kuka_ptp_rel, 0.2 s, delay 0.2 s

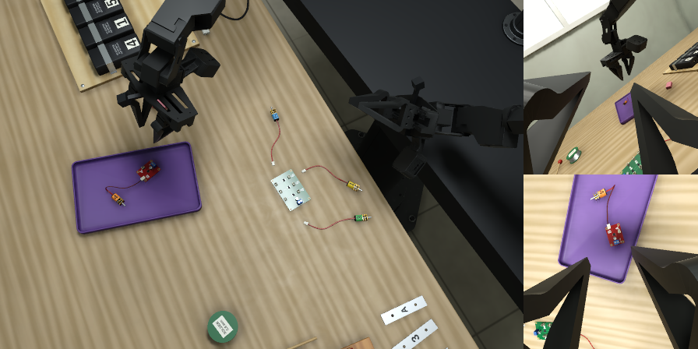R joints 32 47 44 -6 67 -157, 611 -154 924, 36 10 -93, 18 -98 -4, 40. L joints 79 29 120 -135 80 -73, 296 16 985, 82 -52 22, -20 -63 -75, 40. Camera 652 231 1661, -21 -27 -94, -85 53 4

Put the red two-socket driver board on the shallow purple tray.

END
